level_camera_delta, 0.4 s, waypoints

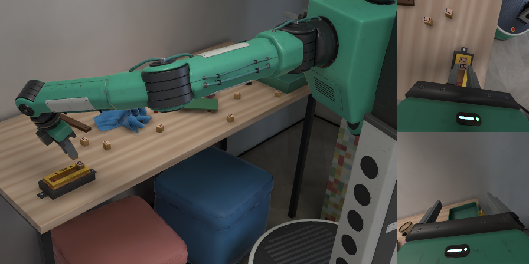R 407 653 1948, -69 7 72, 72 14 68, 110. L -321 803 1166, 27 92 27, 72 -1 -70, 21. Base. Camera 1648, 2 53 85, 100 -4 0

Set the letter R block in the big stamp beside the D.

R500500500 L498516493500502500479 B500500500
